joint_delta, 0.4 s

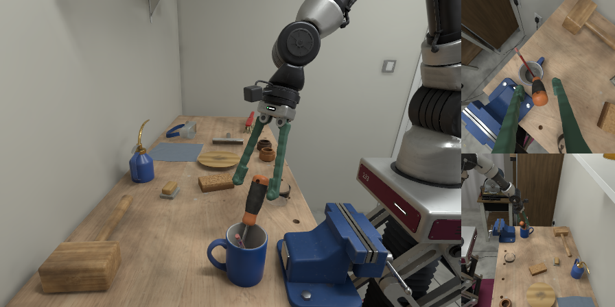R joints -17 21 0 119 21 24 125, 514 178 179, 23 22 -95, 80 -60 5, 62. Torso joints 271. Camera 563 606 413, 0 -93 -37, -100 -1 2

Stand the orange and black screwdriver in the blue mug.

R634424621547653446333506
